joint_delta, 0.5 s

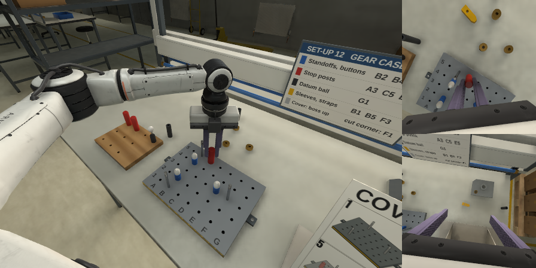R joints 124 64 -91 110 -81 105 -117, 438 -334 309, 28 -9 -95, -31 -95 0, 128. L joints 86 29 -88 84 87 -90 77, 519 140 72, 0 0 -100, 37 -93 0, 22. Torso joints 375. Base. Camera 148 31 500, 69 27 -67, 37 -93 0

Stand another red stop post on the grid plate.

R500501500501500500500500 L509500505502506490501515 B500500500
